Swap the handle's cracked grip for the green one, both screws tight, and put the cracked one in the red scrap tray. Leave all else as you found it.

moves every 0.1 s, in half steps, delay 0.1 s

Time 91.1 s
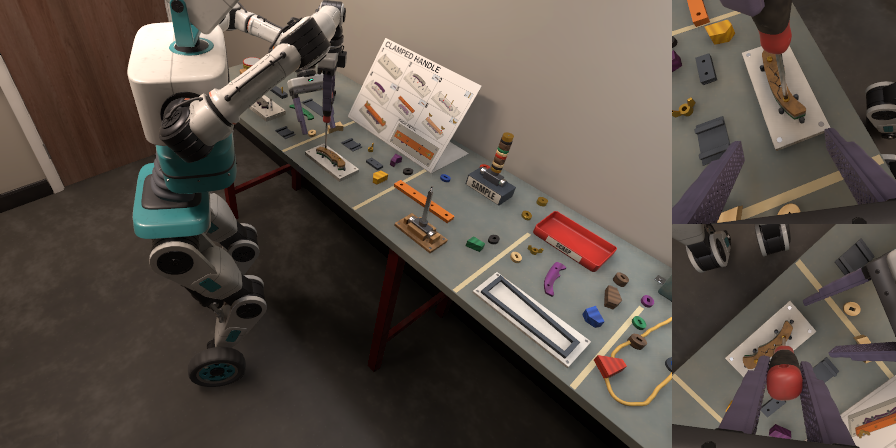C543 R503671562500600500496500600033e490595489 L496703578526582449411500455090e415639651

R500504503501390502500
R498504501501390502500
R498504501501390502500
R497504503500390500500
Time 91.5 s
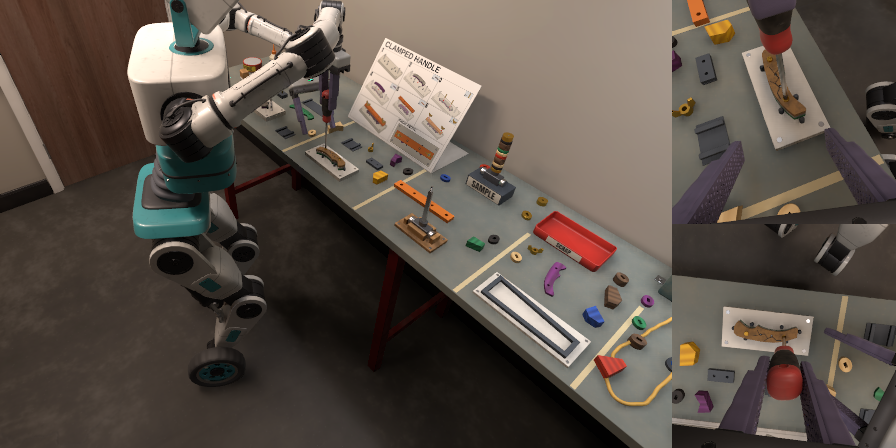C543 R503671562500600500431500572033e493598488 L497703578526582449411500455090e415639651

R497504500500390500500e509516498
R497504500501390502500
R499504498501390502500
R497504500501390502500
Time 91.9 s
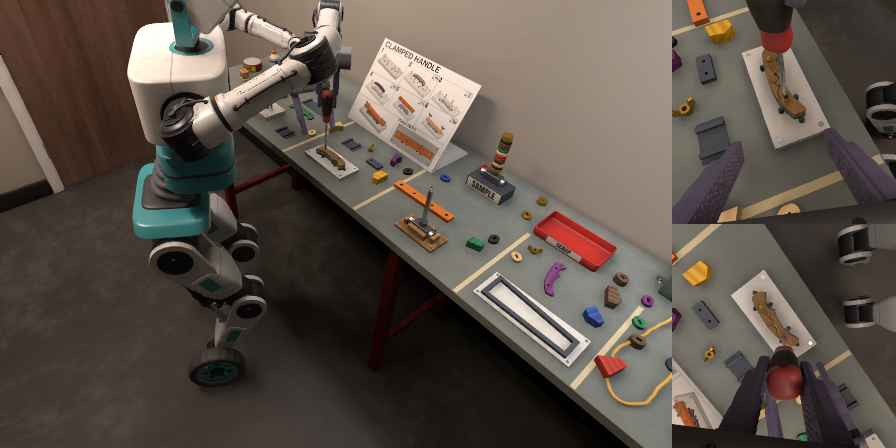C543 R502670562500600500401500487033e495603488 L496703578526582449411500455090e415639651

R497504500500390500500
R499504498500390500500
R499504498501390502500
R500504497501390502500e506510495
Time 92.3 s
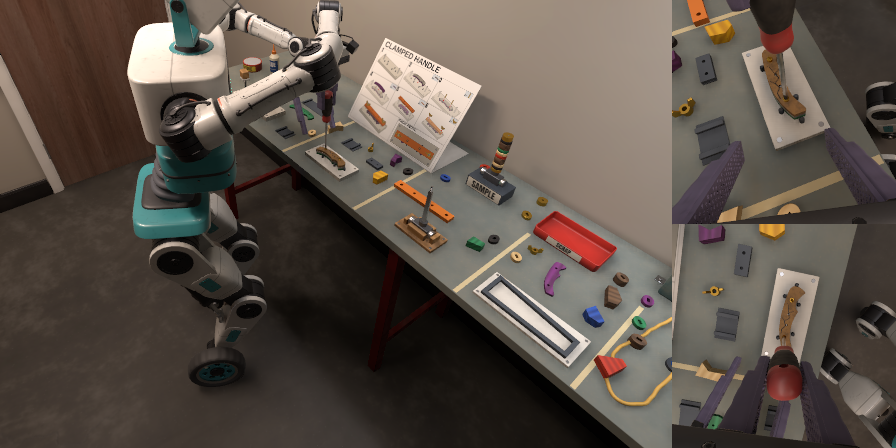C543 R502670562501600500435500424033e497606487 L496703578526582449411500455090e415639651

R500504497500392500500
R500504497500400500500
R500504497500416500500
R500502500
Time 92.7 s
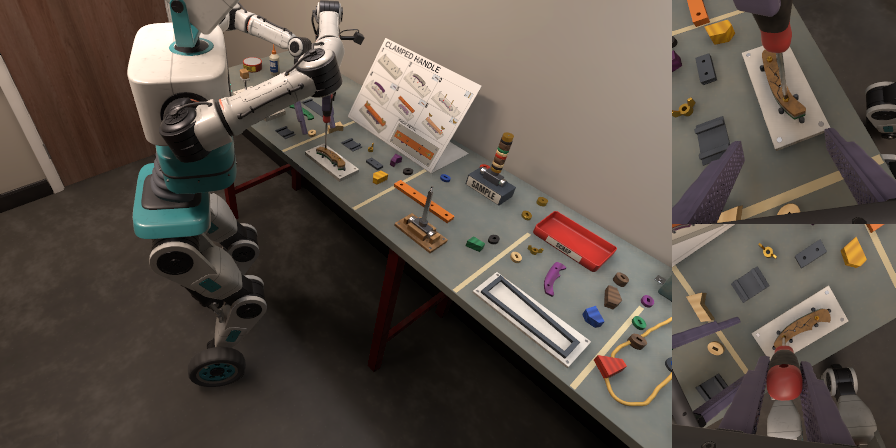C543 R502670561500600500508500400033e498608487 L496703578526582449411500455090e415639651

R500500500500498500500
R500494500500510500500
R500490500500510500500
R500490500500532500500
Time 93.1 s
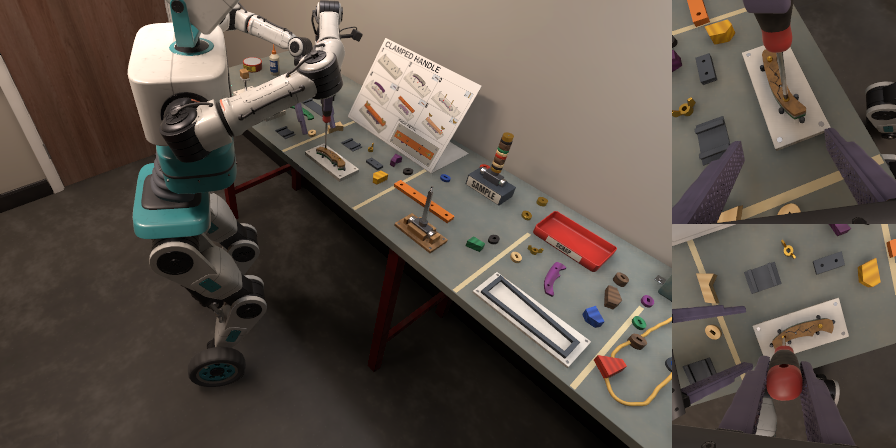C543 R502670561500600500523500403033e498609486 L497703578526582449411500455090e415639651

R500496503500562500500
R500500503501586502500
R500500503501600502500
R501498502500606500500
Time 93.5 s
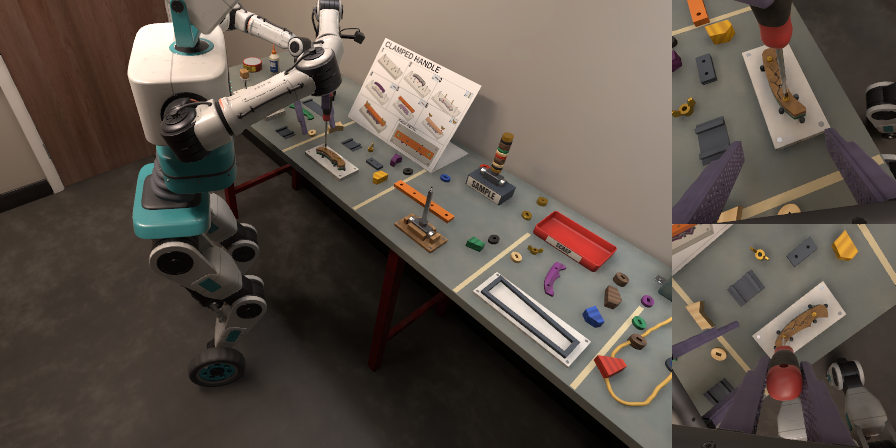C543 R501669562500600500480500402033e497607487 L497703578526582449411500455090e415639651

R501498504500608500500
R501500504500608500500e490480503
R501500502500608500500
R503498500500608500500
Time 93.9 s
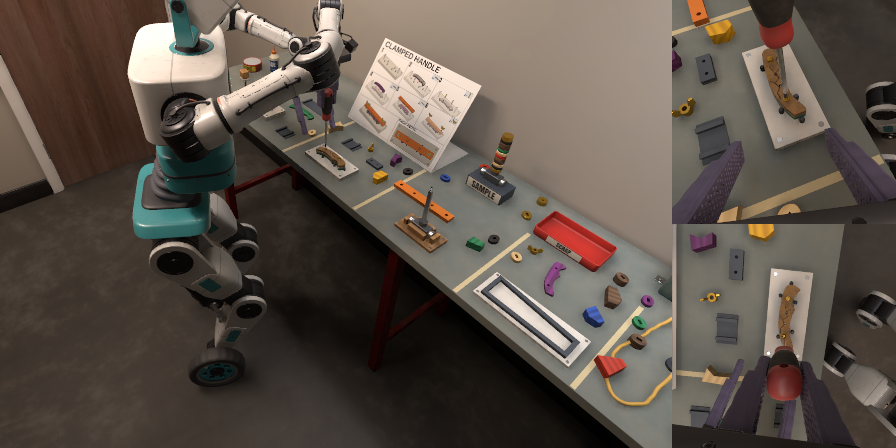C543 R502669562500600500410500457033e495603488 L497703578526582449411500455090e415640651

R503498500500608500500
R503500500500608500500
R503500500500608500500
R504500499500608500500
